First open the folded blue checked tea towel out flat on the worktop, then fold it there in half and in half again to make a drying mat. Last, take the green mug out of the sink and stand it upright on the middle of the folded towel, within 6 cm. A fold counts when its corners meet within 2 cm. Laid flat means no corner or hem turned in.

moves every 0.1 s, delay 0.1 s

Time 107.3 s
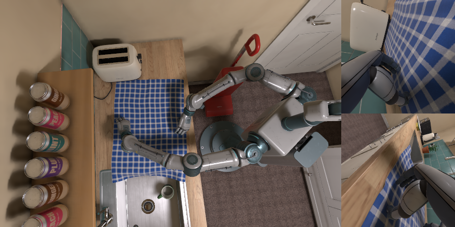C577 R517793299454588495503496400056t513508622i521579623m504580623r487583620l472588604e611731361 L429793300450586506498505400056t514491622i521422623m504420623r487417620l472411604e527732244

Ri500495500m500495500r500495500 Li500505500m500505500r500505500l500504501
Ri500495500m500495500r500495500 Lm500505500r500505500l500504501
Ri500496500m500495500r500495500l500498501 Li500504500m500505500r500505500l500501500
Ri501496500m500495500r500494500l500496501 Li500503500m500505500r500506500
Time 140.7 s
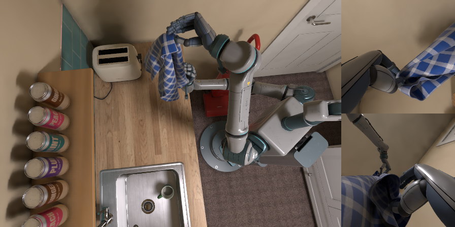C577 R515715353430429493570429507042t515519622i521576623m504576623r487576620l472577607e614765356 L505626345402517502498503400000t519456621i521442622m507451624r487452619l472450606e563675259

R500500500
hold
Rl500501500
hold
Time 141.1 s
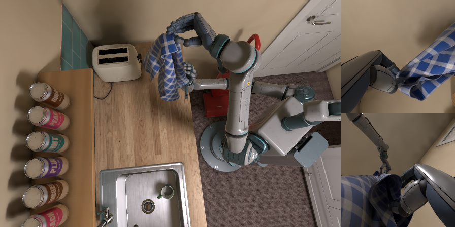C577 R515714353430429493570429507042t515519622i521577623m504576623r487577620l472577607e614765356 L505626345402518502498503400000t519456621i521442622m507451624r487452619l472450606e563675259

Rl500502500
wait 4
R498499499t500506500i500495500m500495500r500495500l500495501
R497498499
Ri500495500m500495500r500495500l500494501
Rt500505500i500494500m500495500r500495500l500496500
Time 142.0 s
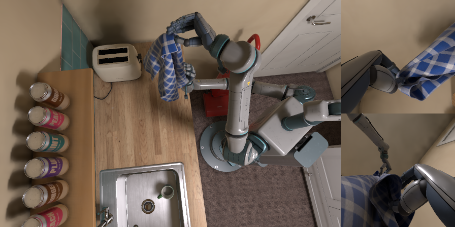C577 R514713353430429493570429507035t515523622i521573623m504573623r487573620l472575608e614764355 L505626345402517502498503400000t519456621i521442622m507451624r487452619l472450606e563675259

Rt500505500i500494500m500495500r500495500
Ri500494500m500495500r500495500l500498500
Rt500505500i500494500m500495500r500495500l500495500
Rt500505499i500494499m500495500r500495500l500494500
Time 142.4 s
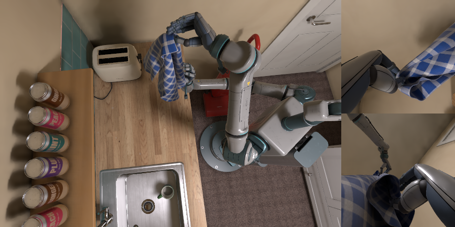C577 R514713353430429493570429507024t515528622i521566623m504567623r487568620l472571608e614764355 L505626345402517502498503400000t519456621i521442622m507451624r487452619l472450606e563675259

Rt500505500i500494499m500495500r500495500
Rt500505500m500495500r500495500l500494500
Rm500495500r500495500l500495500
Rt500504500i500497499m500495500r500495500l500495500
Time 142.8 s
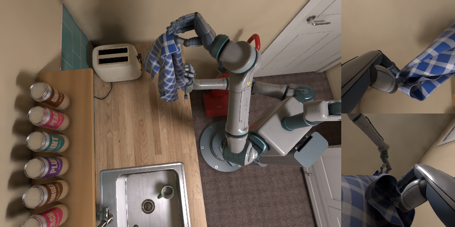C577 R514713353430429493570429507012t515533622i521560622m504561623r487562620l472564608e614764355 L505626345402517502498503400000t519456621i521442622m507451624r487452619l472450606e563675259

Rt499505500i500496499m500495500r500495500l501494500
Rt499505500m500495500r500494500l501495499
Rt500505500i500502501m500495500r500494500l500495499
Rt500505500m500495500r500494500l500496499
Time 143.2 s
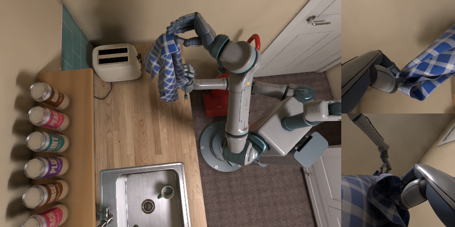C577 R514713353430429493570429507003t515538622i521556621m504555623r487555620l473557607e614764355 L505626345402518502498503400000t519456621i521442622m507451624r487452619l472450606e563675259

Rt500506500i500498500m500495500r500494500l500499500
Rt500506499m500495499
Rt500507499i500496499m500495499
Rt500505499i500496499l500499500
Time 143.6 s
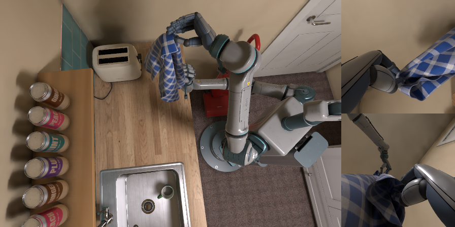C577 R514713353430429493570429507000t515541623i521557622m504552624r487548620l472555607e614764355 L505626345402517502498503400000t519456621i521442622m507451624r487452619l472450606e563675259

Rt500503499i500496499
Rt500503498l500497499
Ri500495499l500496499
hold
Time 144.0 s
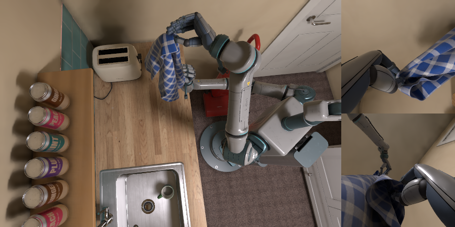C577 R514713353430429493570429507000t515540624i521556621m504551624r487547620l472553607e614764355 L505626345402517502498503400000t519456621i521442622m507451624r487452619l472450606e563675259

Ri500495499
Rt500510496i500497499m500496498
Rt502522490i499491497m501492496
Rt504533482i498485494m501489494
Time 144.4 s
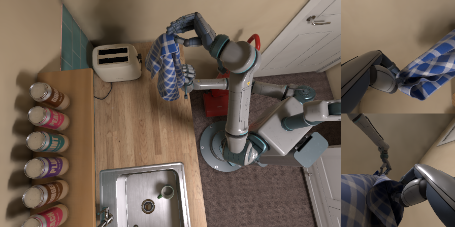C577 R514713353430429493570429507000t515540623i522554621m504550624r487547620l472550606e614764355 L505626345402517502498503400000t519456621i521442622m507451624r487452619l472450606e563675259

Rt505535479i498483493m501488494
hold
hold
Rt504535480
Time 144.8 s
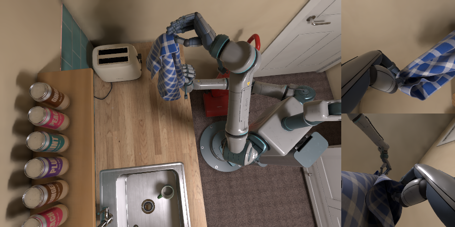C577 R514713353430429493570429507000t516541623i522553621m505549624r487547620l472550606e614764355 L505626345402517502498503400000t519456621i521442622m507451624r487452619l472450606e563675259

Rt503536479i496483492
hold
hold
Ri497481492
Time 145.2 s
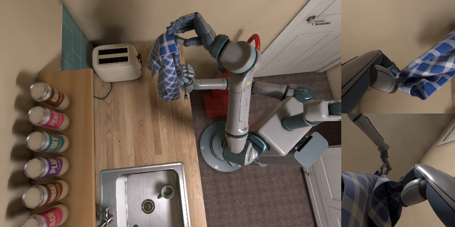C577 R514713353430429493570429507000t517542623i523554621m505548623r487547620l472550606e614764355 L505626345402517502498503400000t519456621i521442622m507451624r487452619l472450606e563675259

hold
hold
hold
hold
